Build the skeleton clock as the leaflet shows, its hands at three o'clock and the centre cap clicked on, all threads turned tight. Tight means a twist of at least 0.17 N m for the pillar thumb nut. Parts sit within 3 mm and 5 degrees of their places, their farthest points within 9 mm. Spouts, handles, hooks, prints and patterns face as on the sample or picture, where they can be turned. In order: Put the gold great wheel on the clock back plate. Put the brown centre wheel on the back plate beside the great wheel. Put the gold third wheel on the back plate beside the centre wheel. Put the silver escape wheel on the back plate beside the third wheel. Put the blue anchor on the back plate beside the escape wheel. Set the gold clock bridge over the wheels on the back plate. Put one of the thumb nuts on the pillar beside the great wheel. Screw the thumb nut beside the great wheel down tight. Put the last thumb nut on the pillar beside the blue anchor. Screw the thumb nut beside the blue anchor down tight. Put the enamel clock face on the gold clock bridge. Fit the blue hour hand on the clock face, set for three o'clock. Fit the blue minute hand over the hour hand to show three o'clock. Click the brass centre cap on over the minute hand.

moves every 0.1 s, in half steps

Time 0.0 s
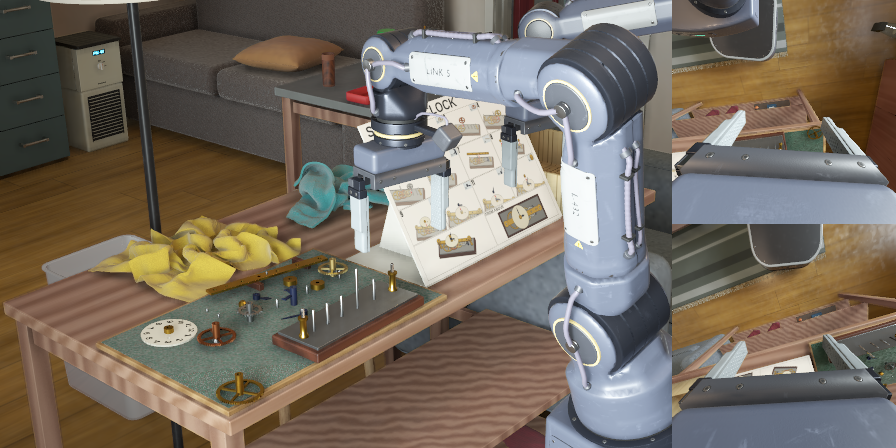C522 R573646661500600500416500445110e644572632 L514636581500600500416500445110e560571518

R502502500 L502502500
B503501495
B511504481
B522509463
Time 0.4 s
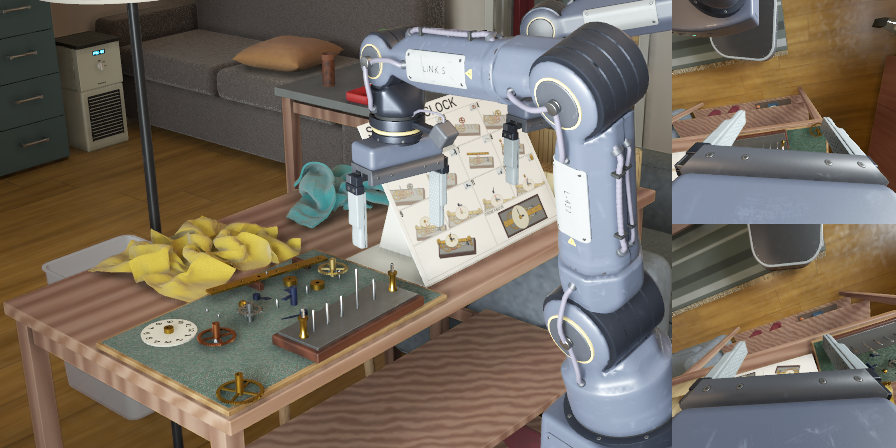C522 R574645664500600500414500448110e644572633 L513636586500600500415500448110e558571521

B531512447
B538514436
B540514433
B536513439
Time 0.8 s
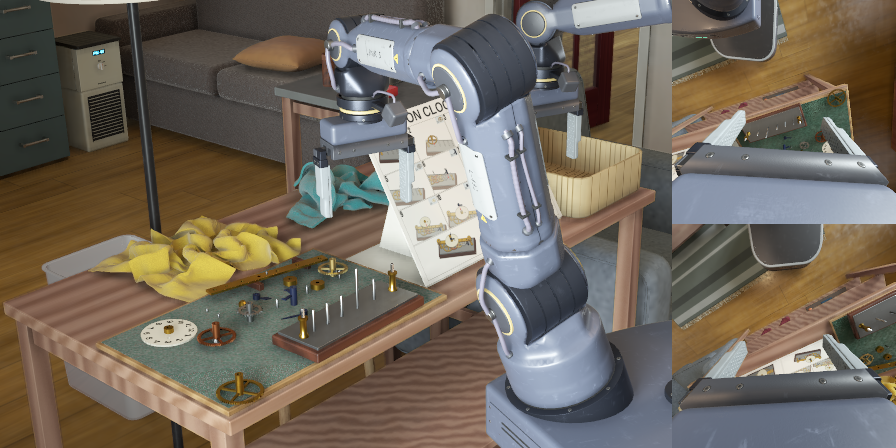C522 R578646682500600500407500464110e645571637 L505637617501600500407500464110e541571540

B530510448
B521507464
B510504482
R503500495
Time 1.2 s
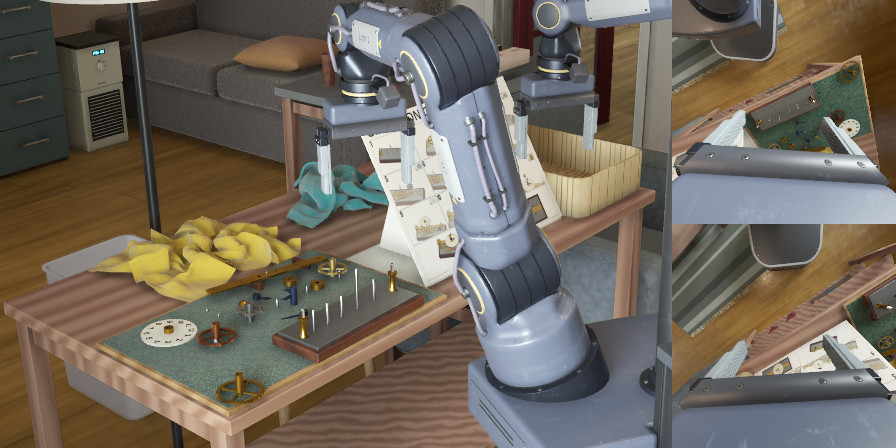C522 R584646690500600500404500473110e647571639 L505637631500600500404500472110e532572554

hold
hold
hold
hold
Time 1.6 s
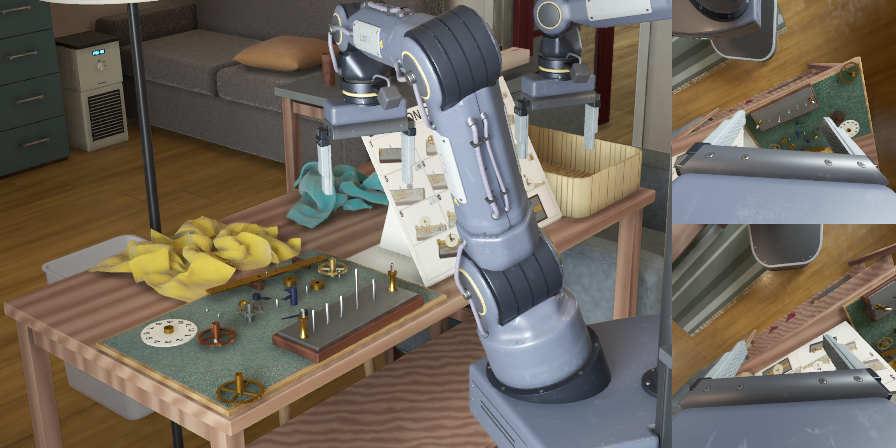C522 R584646689500600500404500473110e647571639 L505636631500600500404500472110e532572554

hold
hold
R503502497 L496508493500502500460
L485518487500502500460
L468534477500504500460
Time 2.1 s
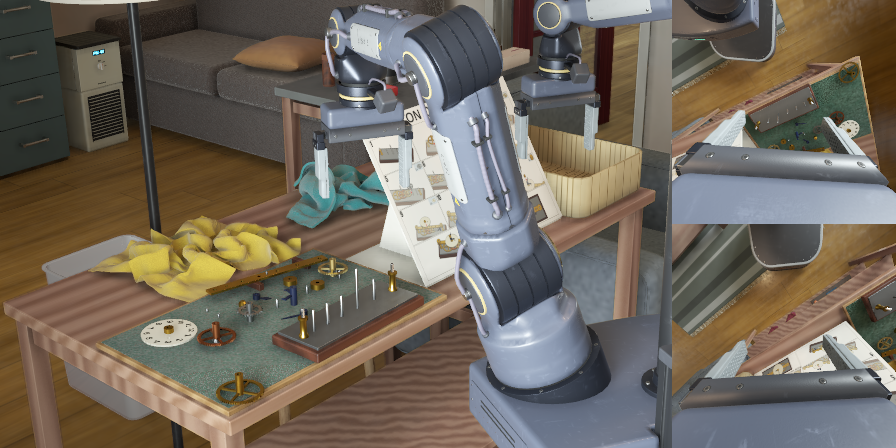C522 R584646689500600500404500473110e647571639 L503638629500600500404500473110e532572554

L455546467500508500500
L443558458500510502460
L436564453500510502460
L431566452500510500460
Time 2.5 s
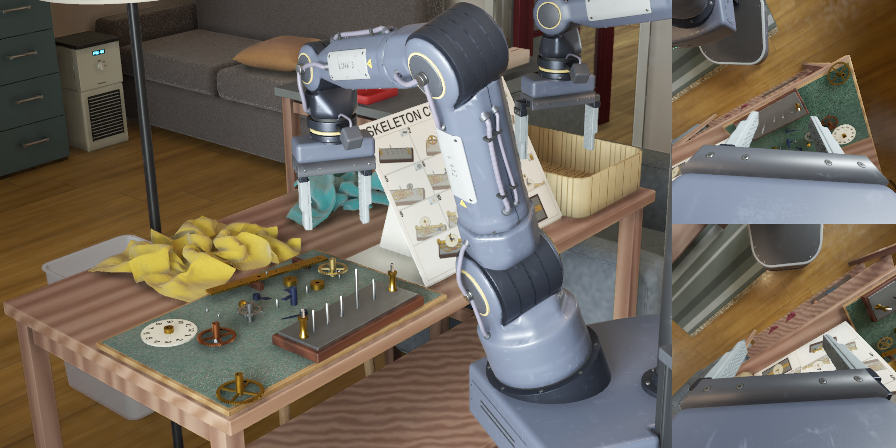C522 R584646689500600500404500473110e647571639 L493648623500600500402500478073e533571555

L434566454500510500460
L431568452500510502471
L433568452500510502500
L434566454500510502500
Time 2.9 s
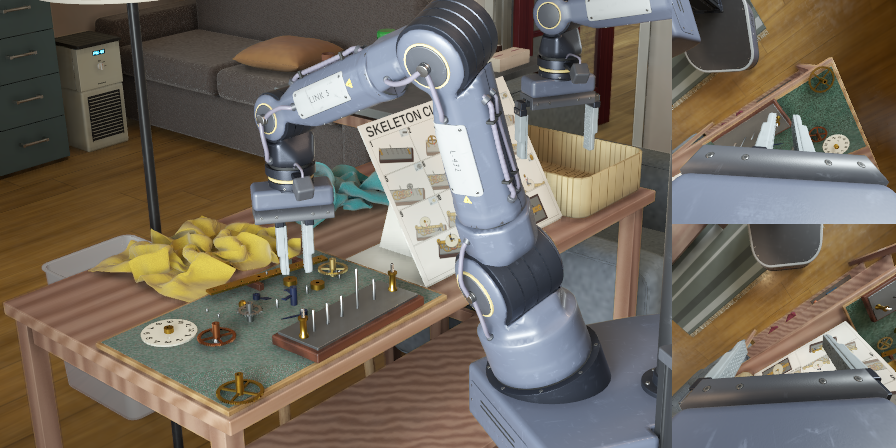C522 R584646689500600500404500473110e647571639 L477663613501600500401501486022e530570562

L434566454500510502500
L436566455500510502500
L441564458500510502500
L448564463500508502500
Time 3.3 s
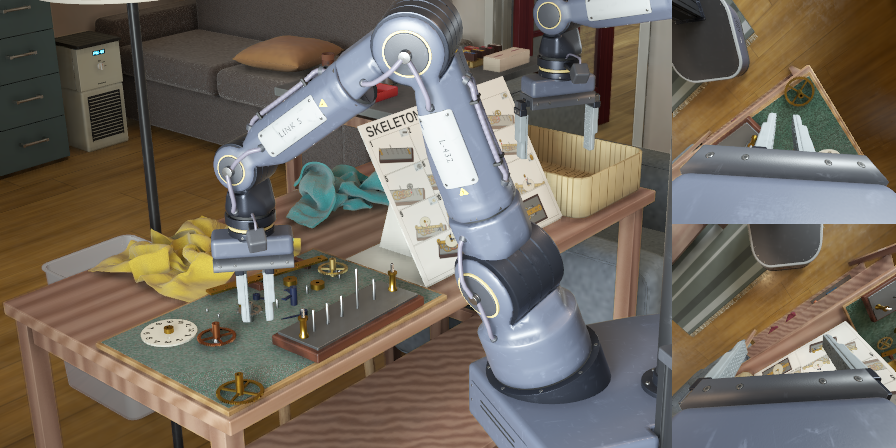C522 R584646689500600500404500473110e647571639 L463677604501600500400501494022e522570575

L458560471500506502500
L475548481
L492532492
L501514498
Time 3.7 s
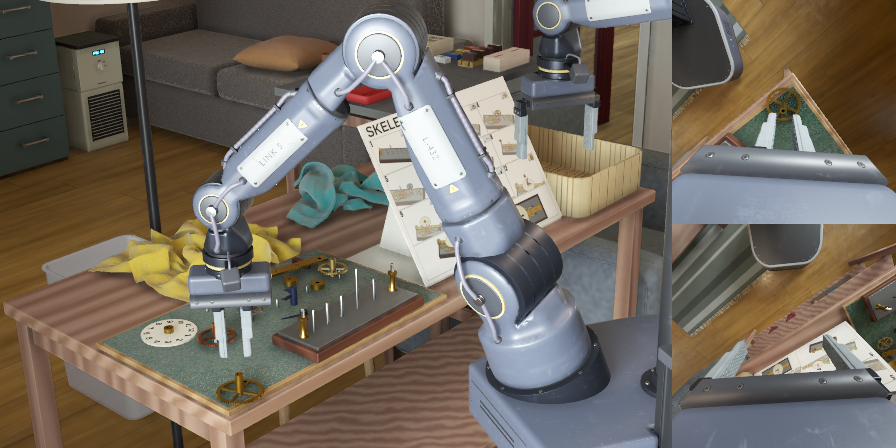C522 R584646689500600500404500473110e647571639 L456687600500600500400500496022e514574584

L506506499498502500500
L504500499
hold
hold
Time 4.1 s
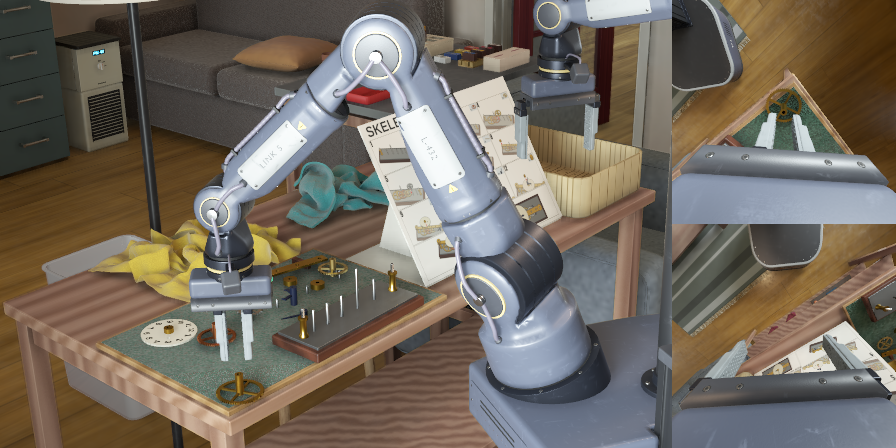C522 R584646689500600500404500473110e647571639 L456688600500600500400500497022e514574584

hold
L506498499
hold
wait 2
L503512497
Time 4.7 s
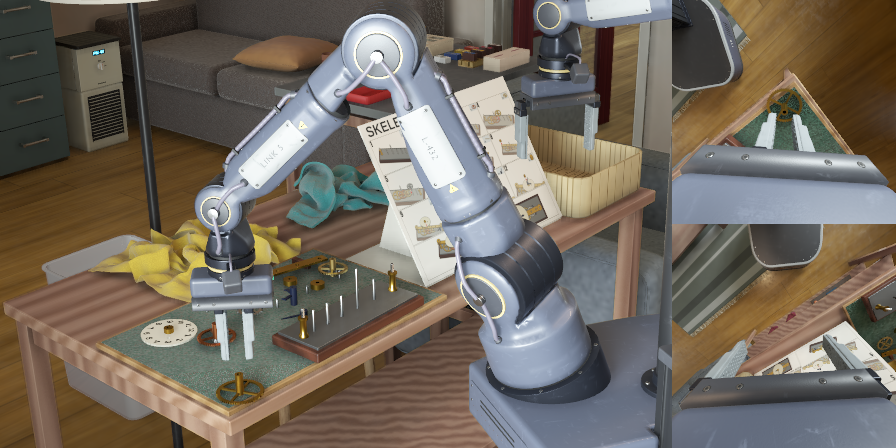C522 R584646689500600500404500473110e647571639 L457687600500600500400500497022e514574584

L504526499
L504536499502500500500
L504538499
L503534497
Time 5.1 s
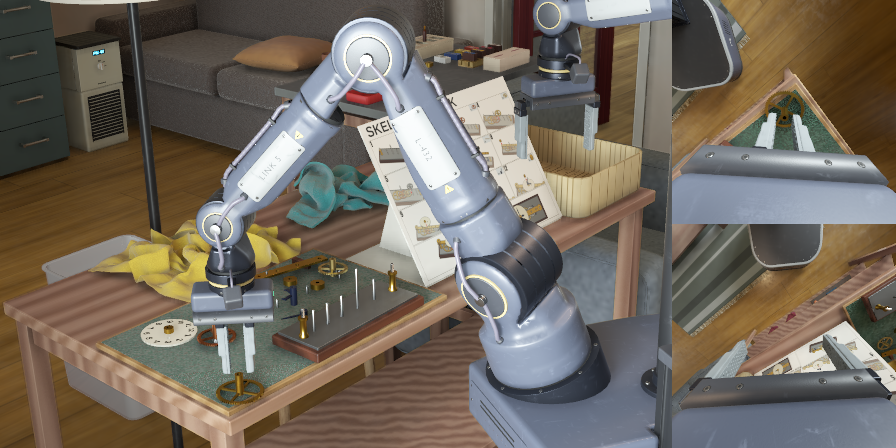C522 R584646689500600500404500473110e647571639 L457694600500600500400500497022e511576587

L504526499
L504514499
L504506499
hold
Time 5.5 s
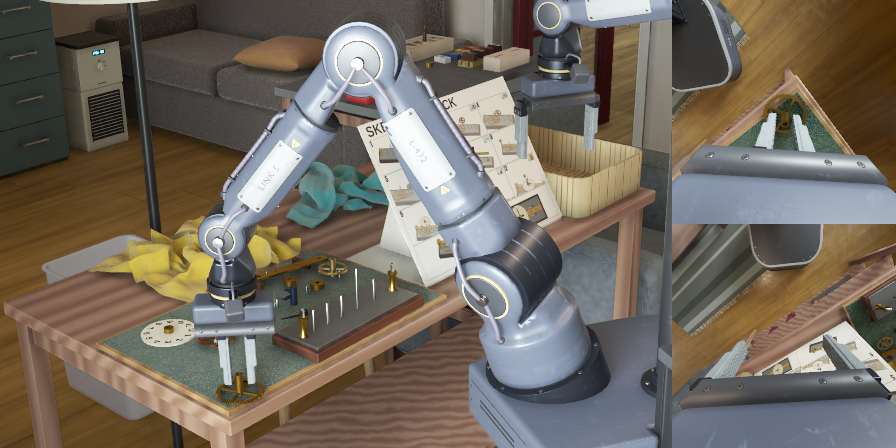C522 R584646689500600500404500473110e647571639 L457697600500600500400500497022e508577589

L501500498500500502478
hold
hold
hold
hold
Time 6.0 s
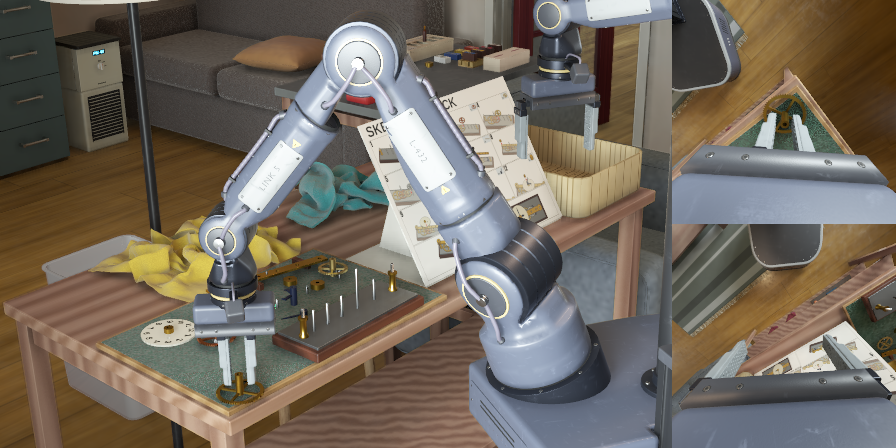C522 R584646689500600500404500473110e647571639 L457697600500600501400500497022e508577588

hold
hold
hold
hold
hold
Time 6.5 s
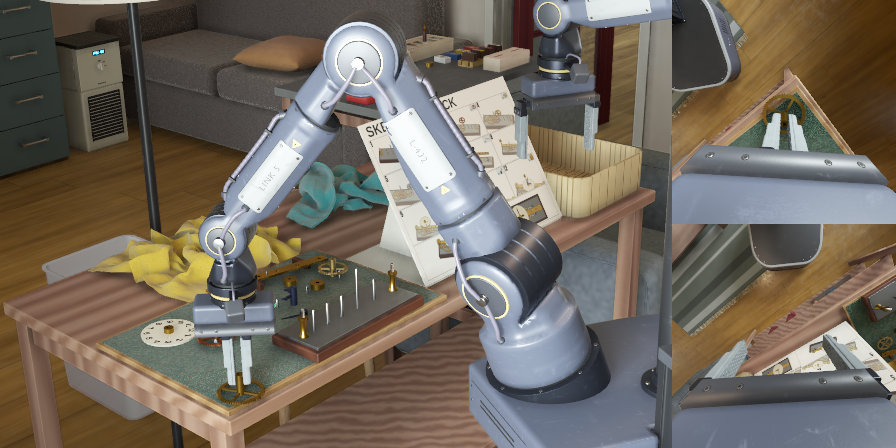C522 R584646689500600500404500473110e647571639 L457697600500600501400500497010e508577588

L504486499
L504470499
L504442501
L510420506500502500500
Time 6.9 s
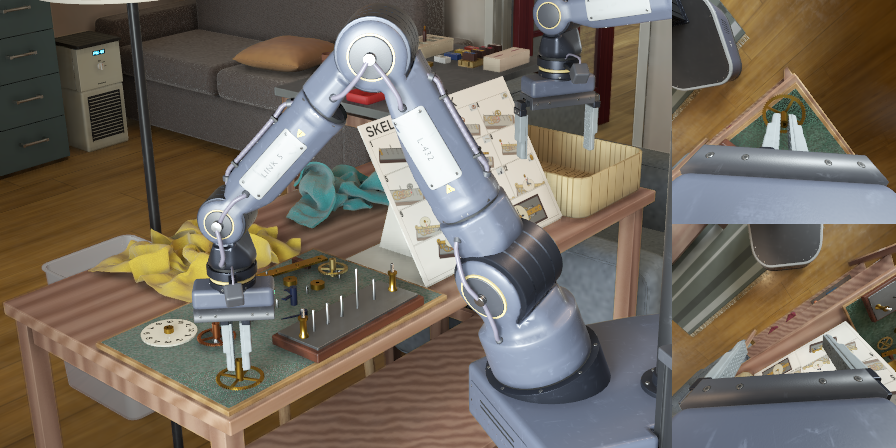C522 R584646689500600500404500473110e647571639 L457689601500600501400500497010e512575585

L520402522500504500500
L533404537500506498500
L547418559500508498500
L558438573500512500500
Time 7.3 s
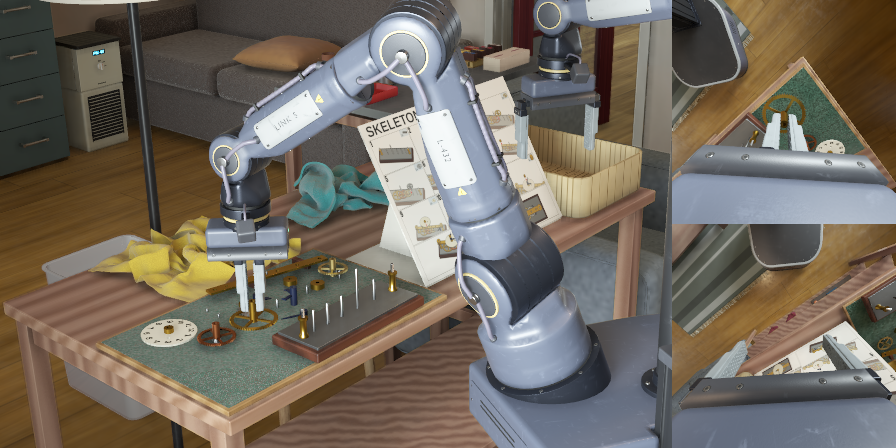C522 R584646689500600500404500473110e647571639 L464671610500600501400500502010e523570574

L567464583500514500500
L574478589500514500500
L575492593500514498500
L575498591500516498500
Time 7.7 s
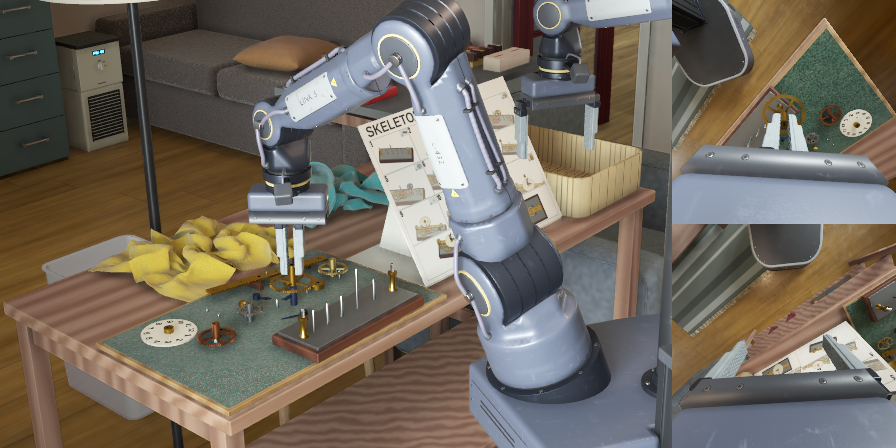C522 R584646689500600500404500473110e647571639 L478667628500600500401500512010e524570572

L575502591500516500500
L577500591502516500500
L577500591502516500500
L574502589502516500500
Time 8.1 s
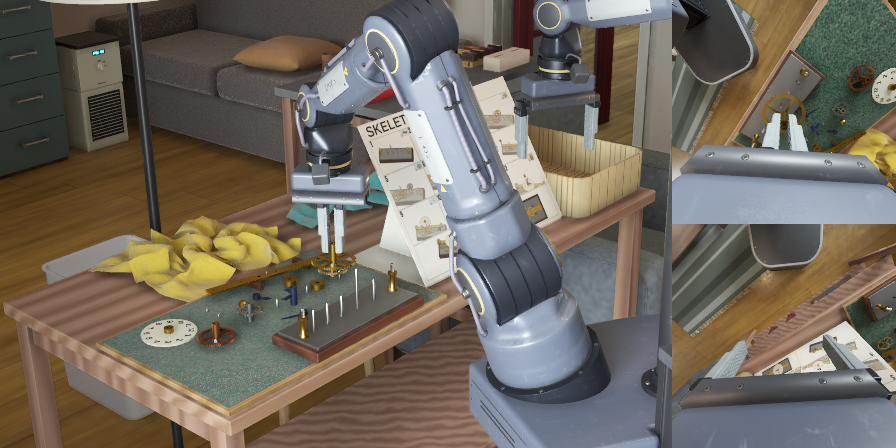C522 R584646689500600500404500473110e647571639 L491667645500600500403500522010e522570580

L574508585500516500500
L572520578500516500500
L555542559500512500500
L538562538502508500500
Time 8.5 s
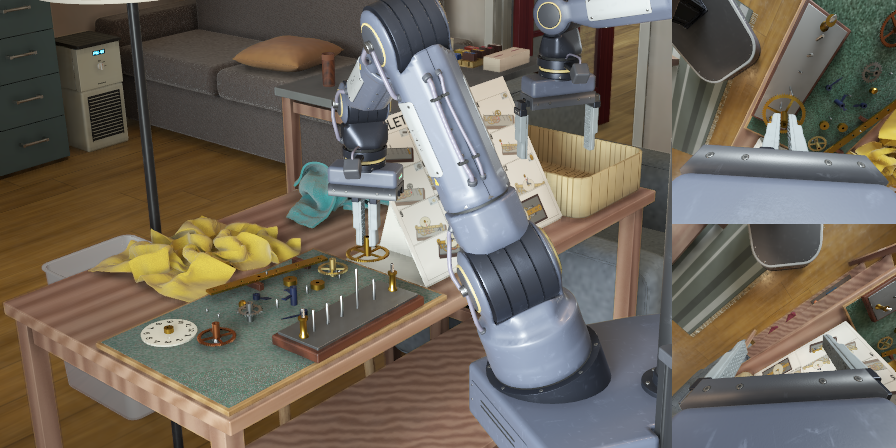C522 R584646689500600500404500473110e647571639 L506673662500600500406500533010e521572593

L518558516
L507542503
L503522497
L503508497500500500500
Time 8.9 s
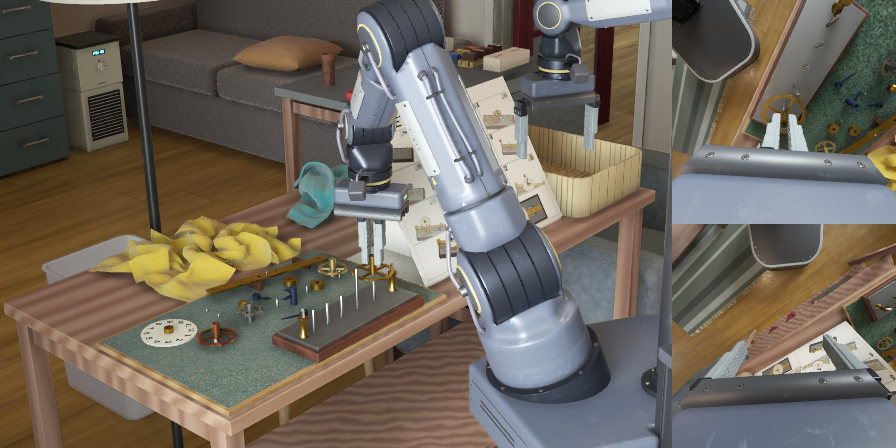C522 R584646689500600500404500472110e647571639 L507681663500600500406500534010e520573600

hold
hold
L503504495
L503510493
L503512495
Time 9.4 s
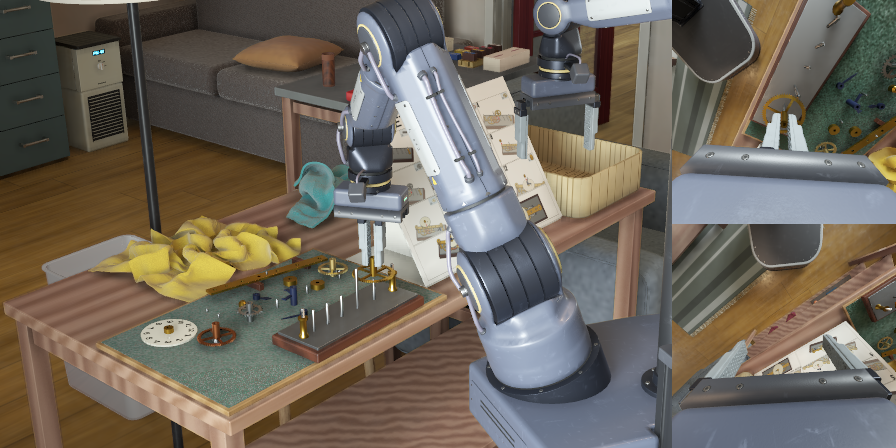C522 R584646689500600500404500473110e647571639 L507682662500600500406500534010e520574600

L503512497
L504512499
L503514497
L503520497
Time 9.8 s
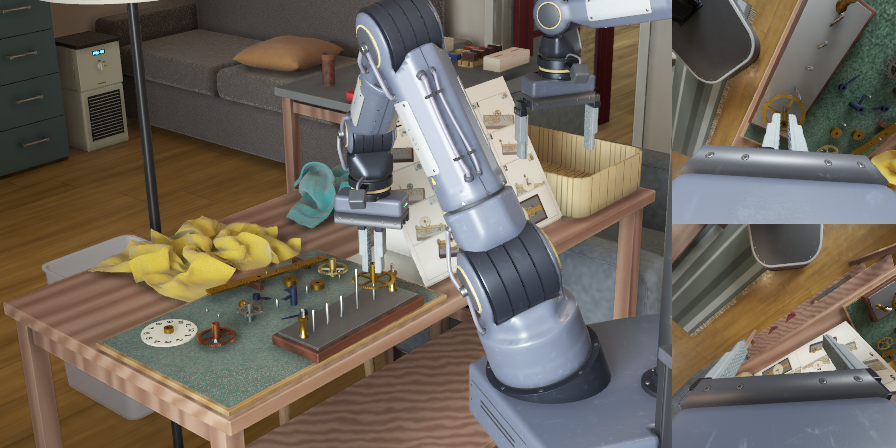C522 R584646689500600500404500473110e647571639 L507684662500600500406500534010e520574602

L504528499
L504532499500502500500
L503530497
L503522497
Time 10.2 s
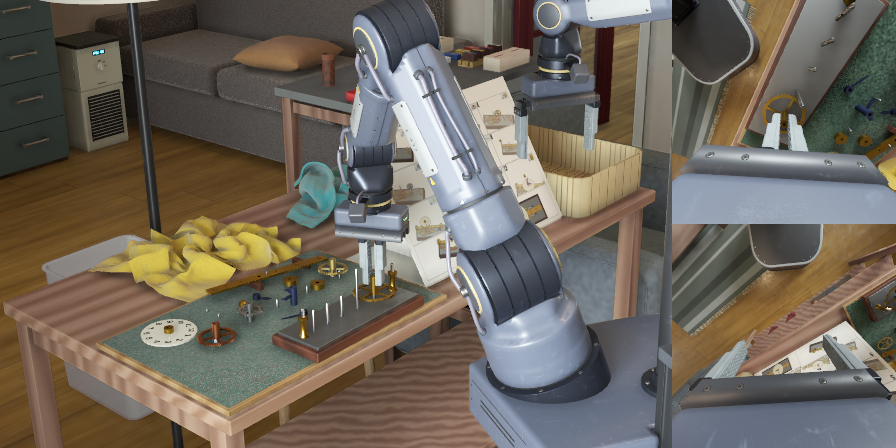C522 R584646689500600500404500473110e647571639 L507690662501600500406500535010e519576605

L501514498
hold
L504502499
hold
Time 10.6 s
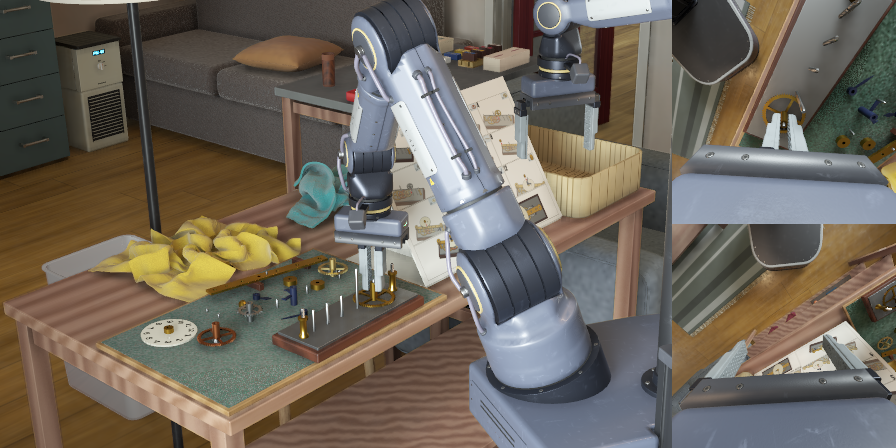C522 R584646689500600500404500473110e647571639 L507692662501600500406500535010e518576607

hold
L501500498500500500510
L501500498500500500509
hold
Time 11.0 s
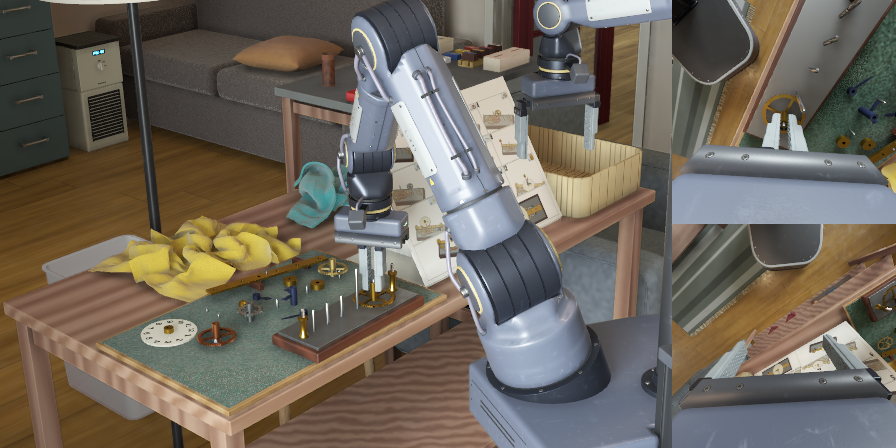C522 R584646689500600500404500473110e647571639 L507692662501600500406501535011e518576607

L504500499
hold
hold
hold
L503490497
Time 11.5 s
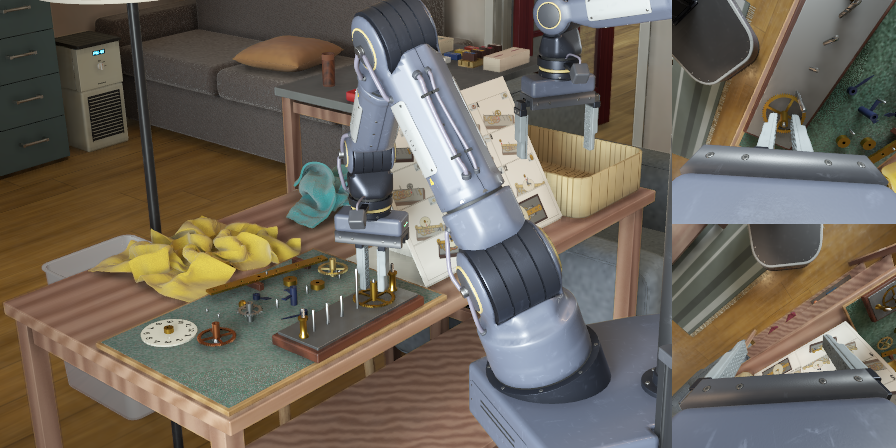C522 R584646689500600500404500473110e647571639 L507692662501600500406501535019e518576607

L501476498500500502503
L495452497500498502500
L486436493500496500500
L463432484500492500500
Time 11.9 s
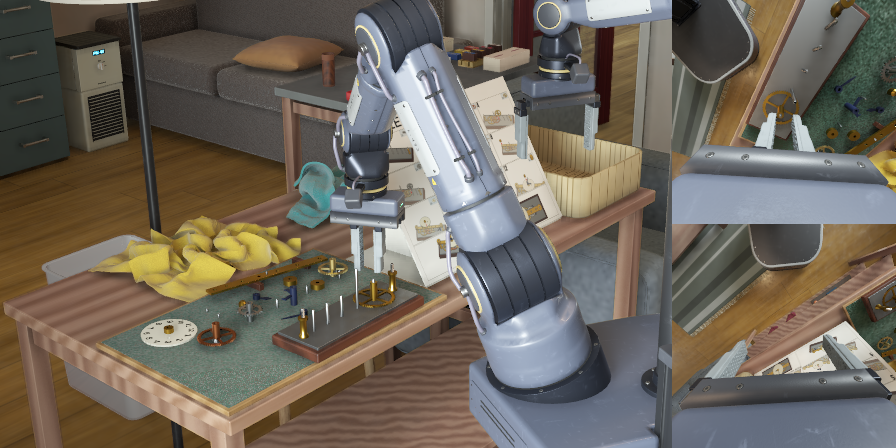C522 R584646689500600500404500473110e647571639 L505681662500600501406500533022e519574601

L438438473500488500500
L418456468500484500500
L410474466500482500500
L405486465500482500500
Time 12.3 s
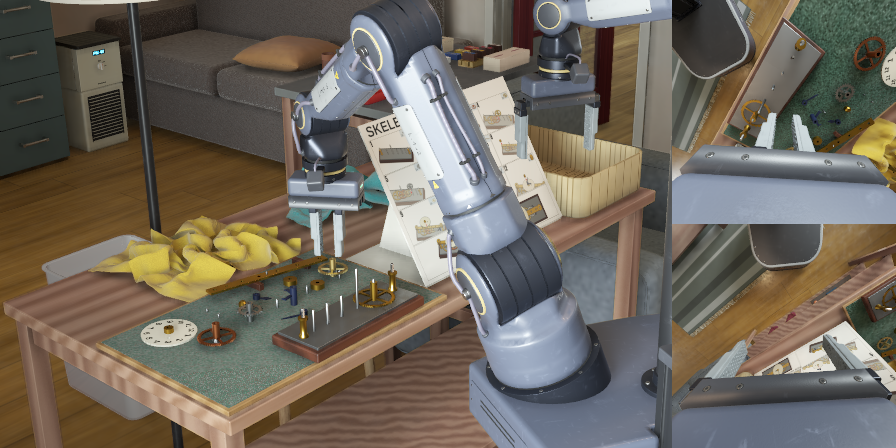C522 R584646689500600500404500473110e647571639 L490673657501600501403500524022e518573593

L403492463500482500500
L405498463499482502500
L407502462499482502500
L407508464500482502500
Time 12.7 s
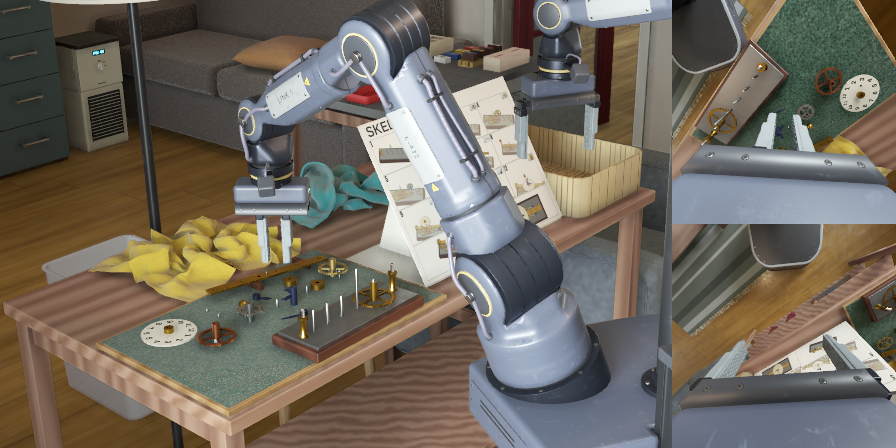C522 R584646689500600500404500473110e647571639 L467673649500600500400500510022e514575594

L408512466500482502500
L412524467500482500500
L423534471500484500500
L441548475500488502500
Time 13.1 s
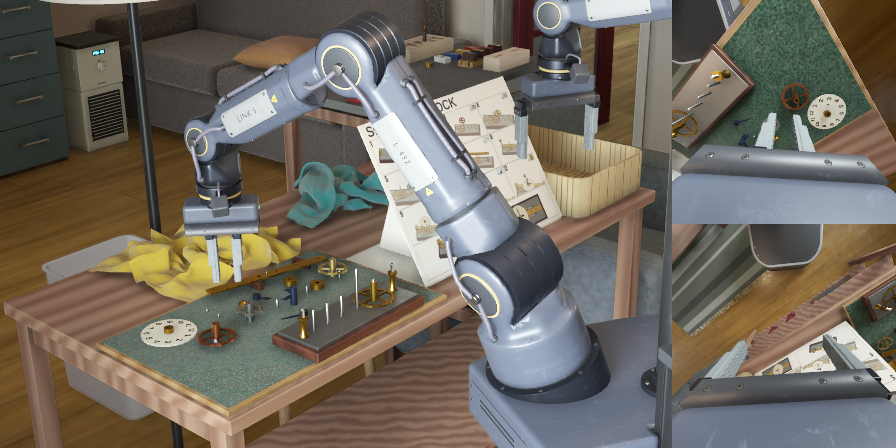C522 R584646689500600500404500473110e647571639 L449678643501600500400501498022e507580599

L461556482500492502500
L479552490
L495534497
L504516499
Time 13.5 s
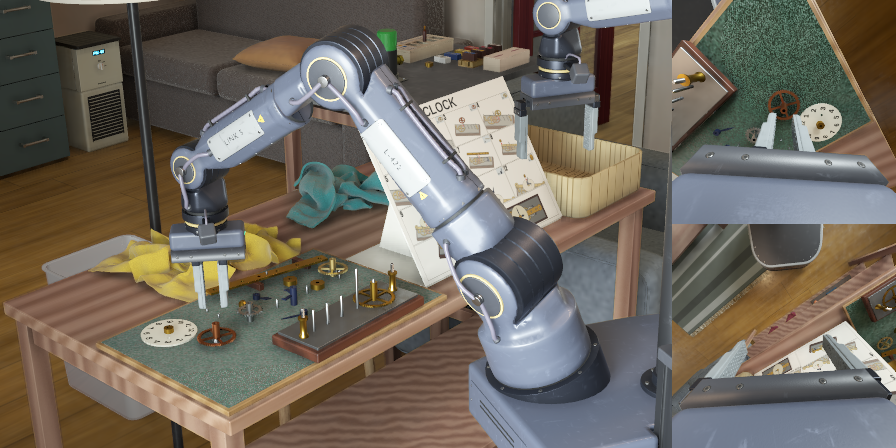C522 R584646689500600500404500473110e647571639 L444687641500600500400500495022e502585602

hold
hold
hold
L503512497498500500500
L503526497
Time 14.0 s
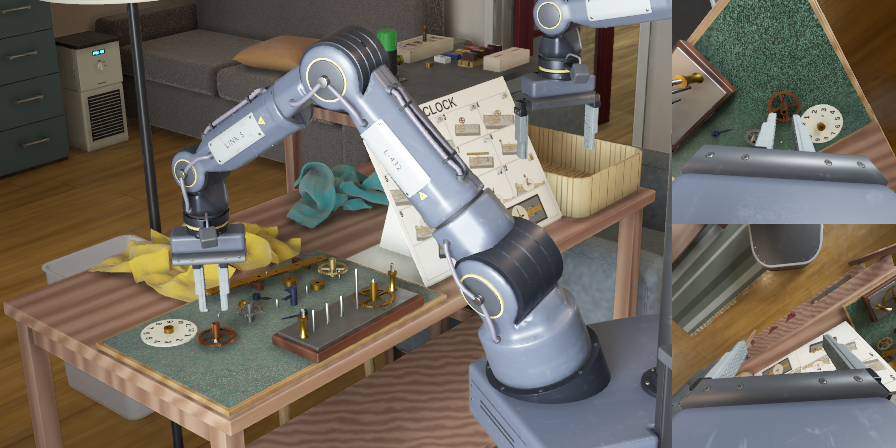C522 R584646689500600500404500473110e647571639 L444689641500600500400500495022e502585603

L503536497498502500500
L501536498
L503534497
L503528497
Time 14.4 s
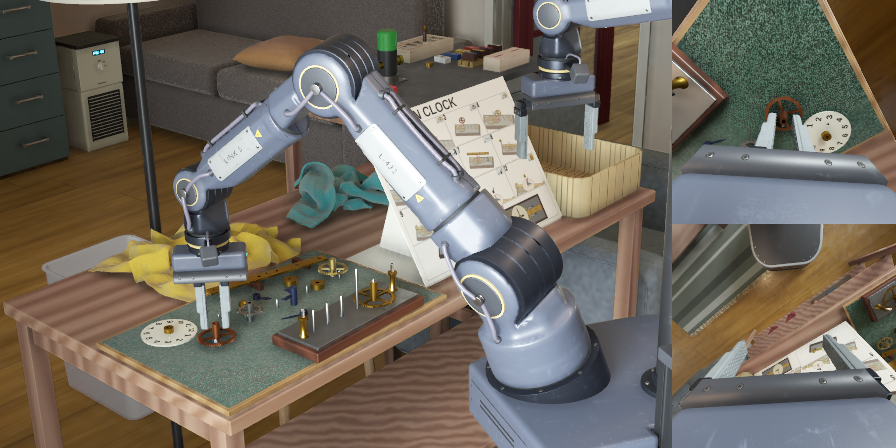C522 R584646689500600500404500473110e647571639 L444696641500600499400500496022e499588605

L503514497
hold
hold
L502500500500500500478
hold
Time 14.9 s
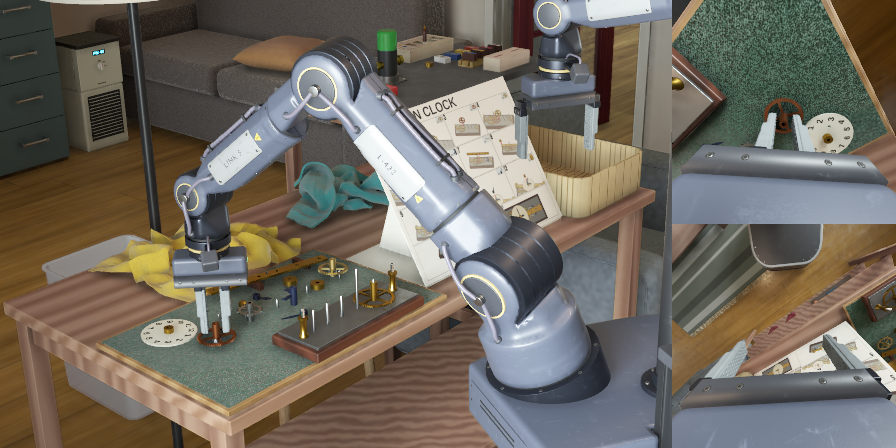C522 R584646689500600500404500473110e647571639 L444698641500600499400500496022e499589606

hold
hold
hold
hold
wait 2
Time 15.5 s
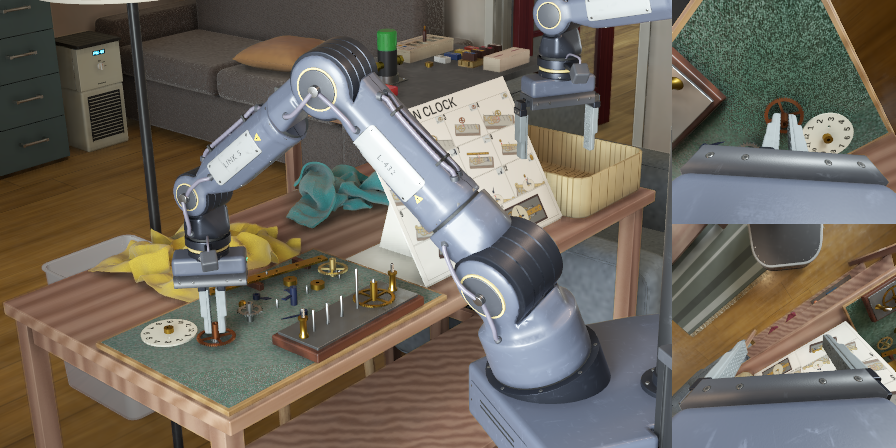C522 R584646689500600500404500473110e647571639 L444698641500600499400500496010e498589606

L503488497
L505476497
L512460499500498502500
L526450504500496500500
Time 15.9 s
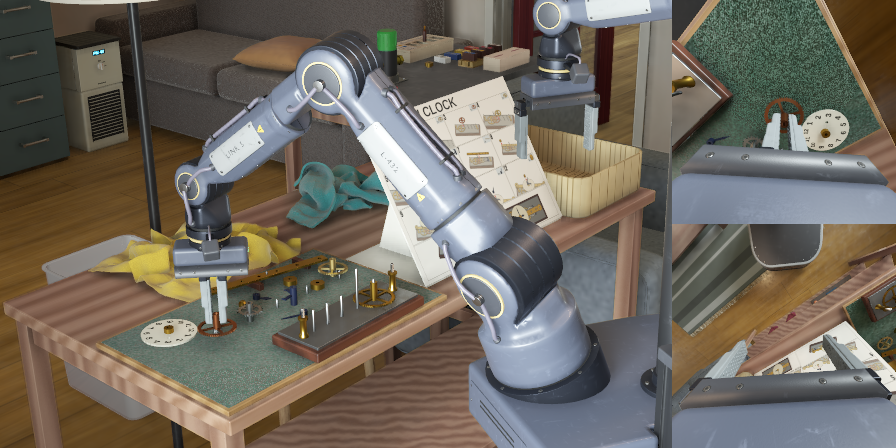C522 R584646689500600500404500473110e647571639 L445693641500600499400500496010e500587604

L550444511500490500500
L572448516500486500500
L589450522500482500500
L596456523500482500500
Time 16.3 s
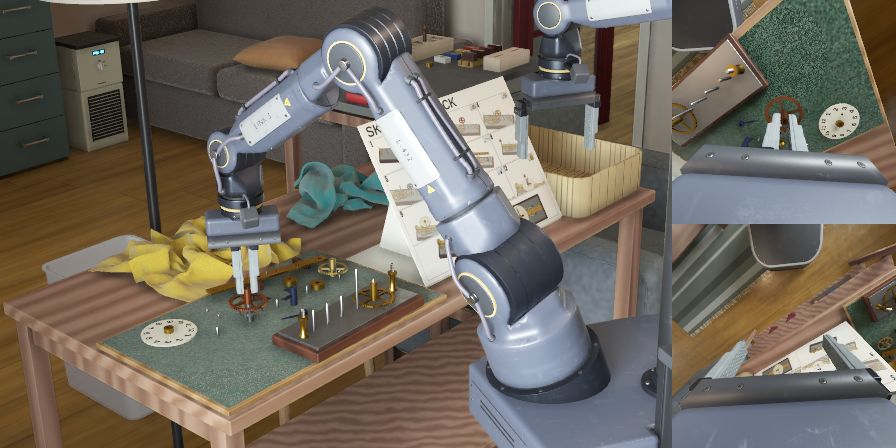C522 R584646689500600500404500473110e647571639 L460681645500600500401500485010e509579599

L600460524500480500500
L600464524500480500500
L600466524500480498500
L600468524500480498500
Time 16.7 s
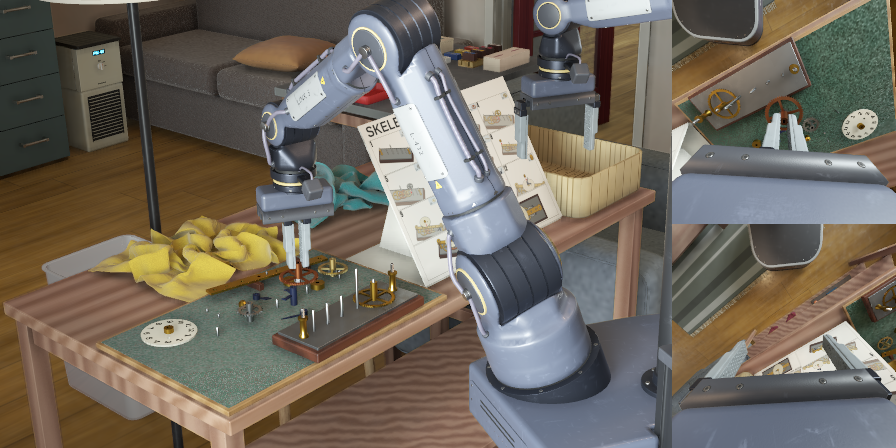C522 R584646689500600500404500473110e647571639 L480674650500600500404500471010e518573593

L598472522500480500500
L593476521500482500500
L580486518500484500500
L563498514500488498500
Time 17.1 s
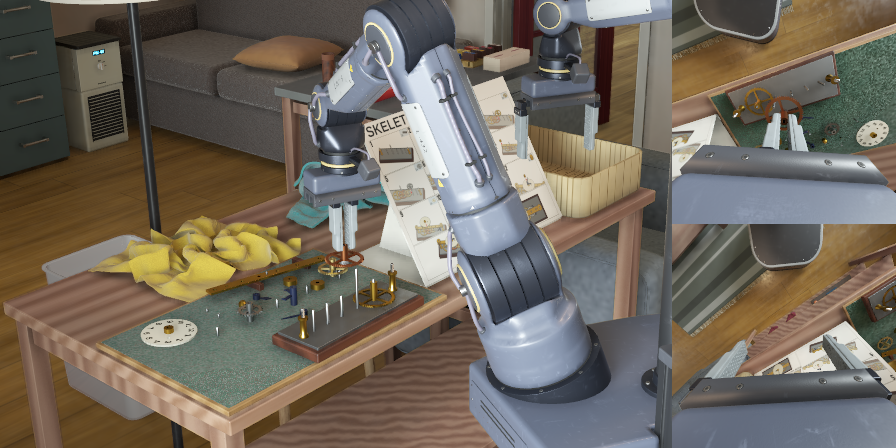C522 R584646689500600500404500473110e647571639 L497670654499600500408499460010e522571589

L539512507500492498500
L517516502
L506514499
hold
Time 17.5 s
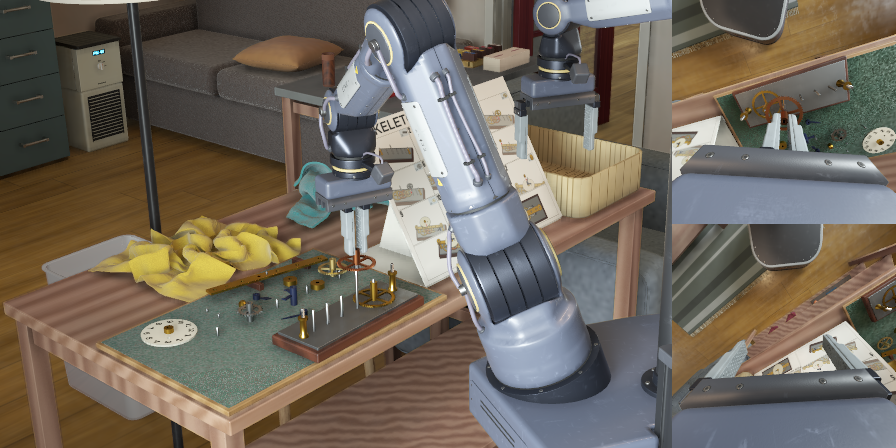C522 R584646689500600500404500473110e647571639 L500672655500600499409500458010e522571590

hold
hold
L504502499500500502500
L502506501
L502512501502500501500
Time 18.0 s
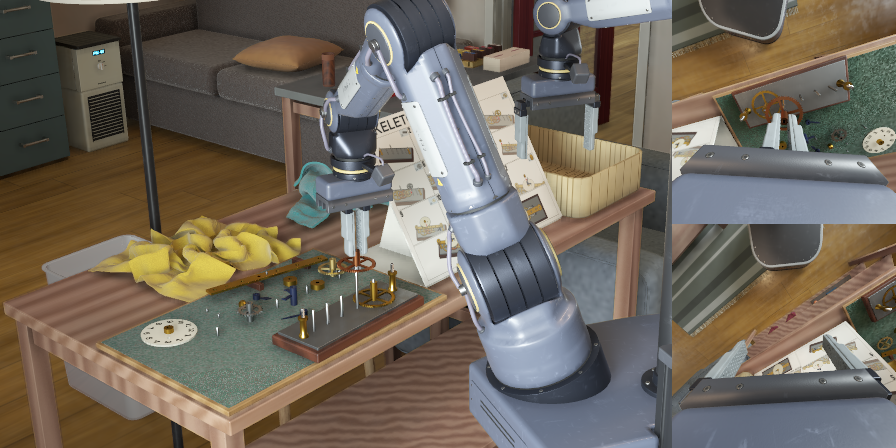C522 R584646689500600500404500473110e647571639 L500673655500600500409499458010e522571591

L502516500
L503524497
L503530497
L504534499
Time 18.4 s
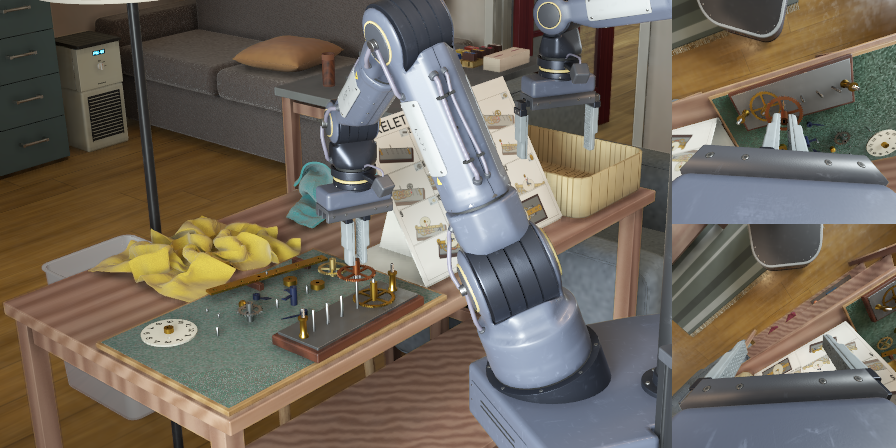C522 R584646689500600500404500473110e647571639 L500677655499600501409500458010e522571593

L504534499
L504534499e494512546
L504536499
L504534499
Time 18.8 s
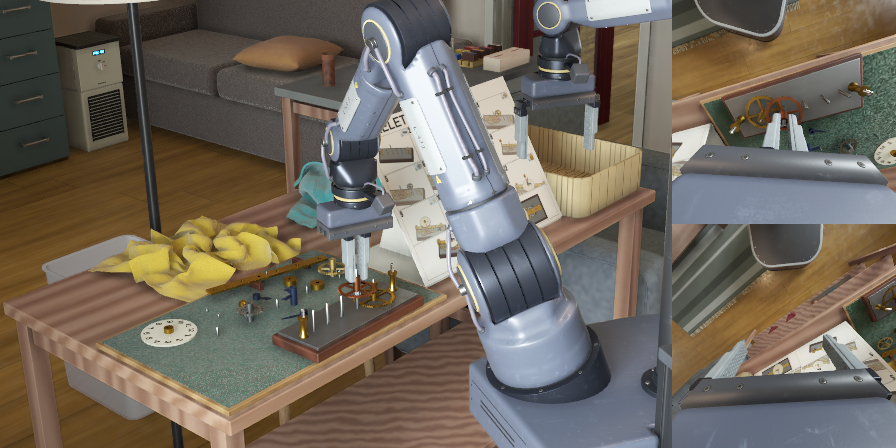C522 R584646689500600500404500473110e647571639 L500685655500600500409500458010e522572599

L502530500
L501522498
L504514499
L504508499
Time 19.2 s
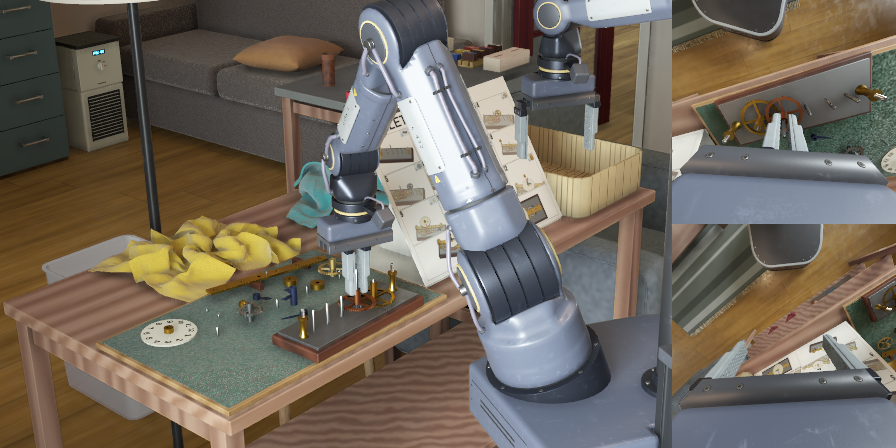C522 R584646689500600500404500473110e647571639 L500690655500600500409500458010e521574602

hold
hold
L504502499500500500510
L504502499500500500509
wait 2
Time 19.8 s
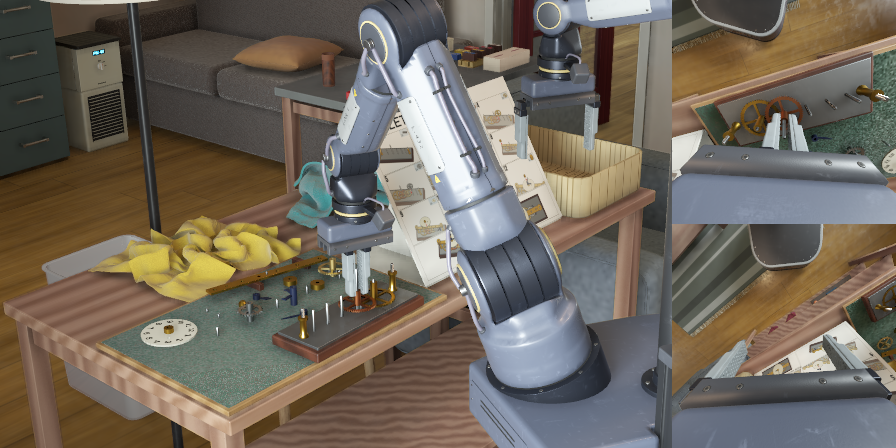C522 R584646689500600500404500473110e647571639 L500690655500600500409500458017e521574603

L503500497
hold
L501494498
L501484498
